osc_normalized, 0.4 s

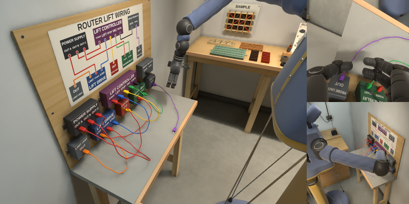R 677 -349 135, 21 6 -98, -31 95 -1, 24, tips 0 -24 158, 15 22 160, -15 23 160. Base. Camera 332 683 768, 33 -74 -58, -91 -41 0

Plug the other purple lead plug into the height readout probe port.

[-0.267, 0.241, 0.006, -0.010, -0.002, 0.435, 0.68, 0.000, 0.000, 0.000, 0.000, 0.000, 0.000, 0.000, 0.000, 0.000, 0.000, 0.000, 0.000]
